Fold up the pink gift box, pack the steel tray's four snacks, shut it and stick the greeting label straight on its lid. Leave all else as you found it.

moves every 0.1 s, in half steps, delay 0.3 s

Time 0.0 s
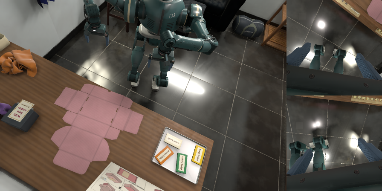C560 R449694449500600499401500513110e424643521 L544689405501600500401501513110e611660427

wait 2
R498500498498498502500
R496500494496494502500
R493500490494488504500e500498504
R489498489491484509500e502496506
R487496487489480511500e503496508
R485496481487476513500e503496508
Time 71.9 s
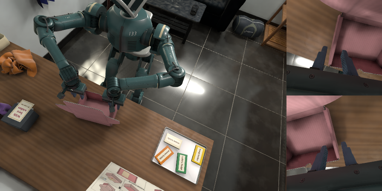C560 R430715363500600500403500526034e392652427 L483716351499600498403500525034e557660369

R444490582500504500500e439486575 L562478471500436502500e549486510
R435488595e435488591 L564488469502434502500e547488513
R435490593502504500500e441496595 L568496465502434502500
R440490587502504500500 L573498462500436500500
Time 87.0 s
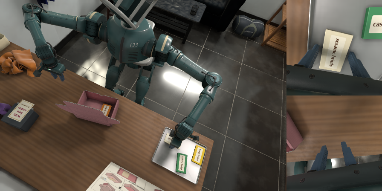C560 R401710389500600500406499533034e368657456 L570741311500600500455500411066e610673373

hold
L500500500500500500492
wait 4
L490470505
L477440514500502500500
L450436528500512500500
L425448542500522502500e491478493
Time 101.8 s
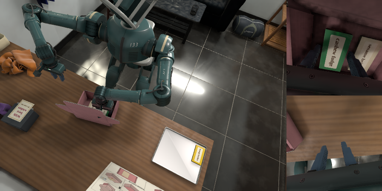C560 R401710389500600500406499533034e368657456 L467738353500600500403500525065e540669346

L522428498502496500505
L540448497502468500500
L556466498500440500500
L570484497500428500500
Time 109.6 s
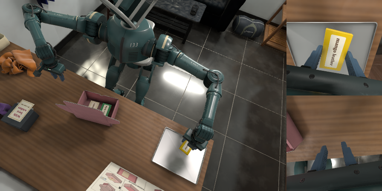C560 R401710389500600500406499533034e368657456 L583725305501600499574499433055e611670374

L395468564502546502500
L395468564502546500500
L393470564502546500500
L390474562502548502500e457468463
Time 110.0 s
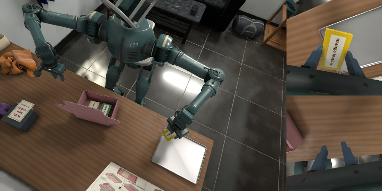C560 R401710389500600500406499533034e368657456 L560718319500600499548499412055e612667375

L390478558502552502500
L388482555500556502500
L385486551500560500500
L383488551502562500500
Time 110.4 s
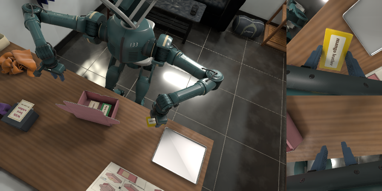C560 R401710389500600500406499533034e368657456 L537711333501600499513499401055e605662368

L383488551502562502500e407470457
L385490549500564502500
L387490545500564502500
L387498539500564502500
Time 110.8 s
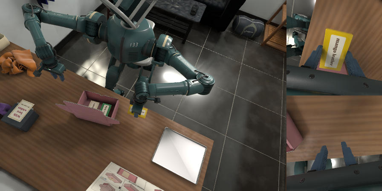C560 R401710389500600500406499533034e368657456 L512708344501600500467500406055e588656357

L388504532500566500500
L392512524500570500500e391504488
L395518516500574502500e395510496
L396524510498576502500
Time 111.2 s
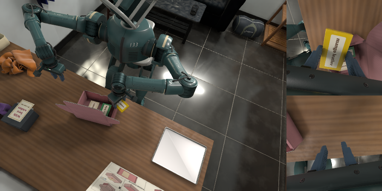C560 R401710389499600500406499533034e368657456 L487707354500600500426500433055e565652350

L398528508498576500500
L400528506498574500500
L406526505498570502500
L442516500498544502500
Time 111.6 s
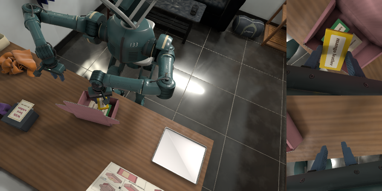C560 R401710389499600500406499533034e368657456 L464711357501600500401501484055e541655348

hold
L500500496
hold
L500506498
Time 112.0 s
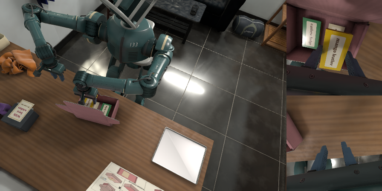C560 R400710389500600500406499533034e368657456 L448716358500600500403500525055e523660352

L502530498
L502558496
L500572498
L500572500
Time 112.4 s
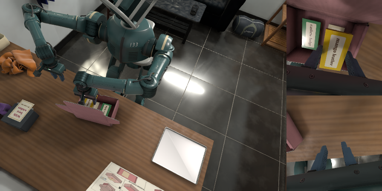C560 R401710389500600500406499533034e368657456 L448717358500600500403500525055e523660352

L500562500
L500548500500500500514
L500526500500500500510
L502508500
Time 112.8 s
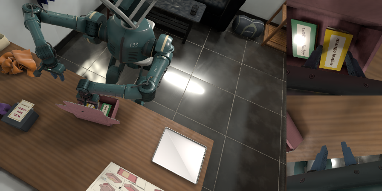C560 R401710389500600500406499533034e368657456 L448732358500600500403500524055e522668351

hold
hold
hold
R505490486507518487504 L500458500
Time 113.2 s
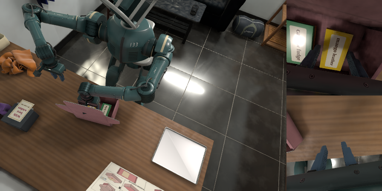C560 R401710389500600500406499533034e368657456 L448737358500600500403500524065e522671351

R512480471516534477500 L500416500
R515472457518540473500 L508408501
R516468447518540473500 L516418503502498500494
R516468447518540473500 L528430504512484505500e539470491
R514470451518540473500 L539444507523470510492e563484483
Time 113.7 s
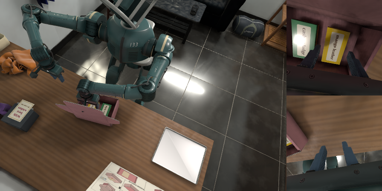C560 R402707386509599506411505545038e369655452 L448728358500600500403500524065e522667351

R515470453518540473500 L551456510529462514500e583498480
R515470453518540473504 L559464514531458514493
R514468451518540475500 L563468511533458514500
R514468451518540475500 L563468509533458514493
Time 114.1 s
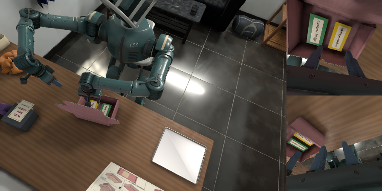C560 R405700374533593513431514571038e372653440 L454712359495600508401494513051e531660349

R514470449518540473500e516498467 L565472507531458514500
R514468449516540473500 L562476501531458514493
R514466449516540473500 L560480494531458514500
R512468447518540473500 L559486486531458514492
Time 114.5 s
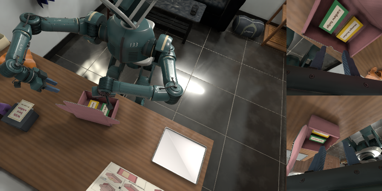C560 R408693363555582512460514591042e375654431 L468704361479594527404484478037e554663346

R510470447518540473500 L556494478531458514500
R512468447518540473505 L554498470531458514493
R512466447518540473500 L554500468531460514500e586520546
R510470449516538475500 L556502466529460514494
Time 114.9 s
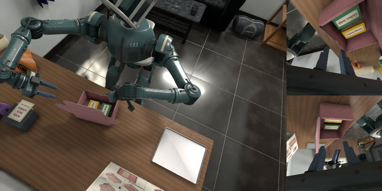C560 R411686352574567502492506600042e378655425 L481700361458583537419484444022e577669350

R504482468509524485497 L551504458529458514500
L544508451529458514500
L535514437525466512500
R500500502500500500500 L529522426521472510492
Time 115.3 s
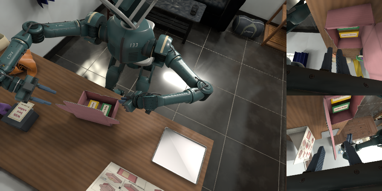C560 R413679340585551486521490597047e380657421 L493700354437568538442492419008e597674360

L518530414517476507500
R500500500 L511532411512480505500
L504520444508488503500
L501506482
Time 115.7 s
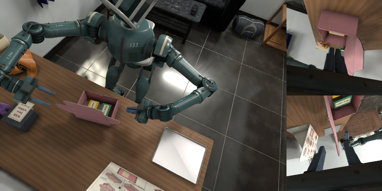C560 R413678339585550484525489596044e380657421 L501703340422554531467506406000e605678367

hold
hold
hold
hold
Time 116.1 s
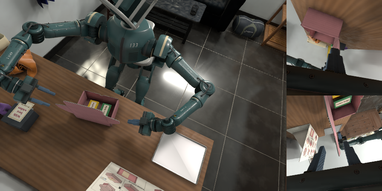C560 R413678339585550484525489596044e380657421 L503707328417550527476511404000e603681365

R528500494e502492498 L482504479
R553500486500500500496e508486493 L465506459
R563502483 L457508459
R565502483500500500494 L454506471
R567498483 L449502490
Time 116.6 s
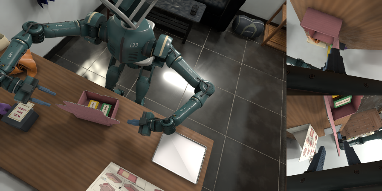C560 R416678338585550484524489596044e380656421 L501707326417550526476511404000e601681363

R563500485 L452502500
R537500491 L470500502
hold
R500500500
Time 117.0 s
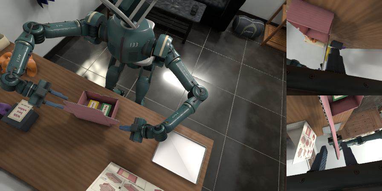C560 R430678334585550484524489596035e383655418 L491708320418550527475511404000e591682356

R500500500500500500464
hold
hold
hold
